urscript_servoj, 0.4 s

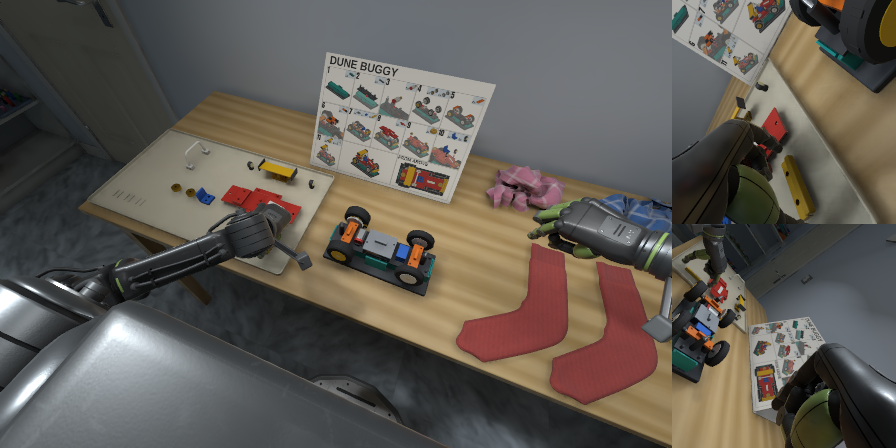R joints 38 64 -46 105 115 -37 -70, 491 -198 184, 41 33 -85, 21 87 44, 0, tips 21 44 80, 18 48 124, 6 43 75, -10 40 66, -22 39 60. L joints 1 50 -29 126 4 -81 39, 380 313 31, -1 36 -93, -100 1 2, 58, tips 15 3 124, 15 -96 125, 6 -43 74, -10 -41 66, -21 -39 60. Torso joints 445. Base. Head 22 55. Camera 89 27 624, 53 22 -82, 38 -93 0
servoj([0.6611, 1.1212, -0.7991, 1.8301, 2.0035, -0.6447, -1.2211]) # right
rq_move(255) # right
set_thumb([0.021, 0.044, 0.080]) # right
set_index([0.018, 0.048, 0.124]) # right
set_middle([0.006, 0.043, 0.075]) # right
set_ring([-0.010, 0.040, 0.066]) # right
set_little([-0.022, 0.039, 0.060]) # right
servoj([0.0126, 0.8734, -0.5127, 2.1948, 0.0679, -1.4067, 0.6770]) # left
rq_move(102) # left
set_thumb([0.015, 0.003, 0.124]) # left
set_index([0.015, -0.096, 0.125]) # left
set_middle([0.006, -0.043, 0.074]) # left
set_ring([-0.010, -0.041, 0.066]) # left
set_little([-0.021, -0.039, 0.060]) # left
set_torso([0.445])
set_base([0.000, 0.000, 0.0000])
set_head([0.3884, 0.9547])

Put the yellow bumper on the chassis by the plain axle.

set_index([0.018, 0.047, 0.124]) # right
set_middle([0.006, 0.044, 0.075]) # right
servoj([0.0516, 0.8174, -0.6002, 2.1923, -0.0889, -1.5063, 0.6389]) # left
set_ring([-0.010, -0.041, 0.065]) # left
set_little([-0.022, -0.039, 0.059]) # left
set_base([0.000, 0.000, -0.0001])
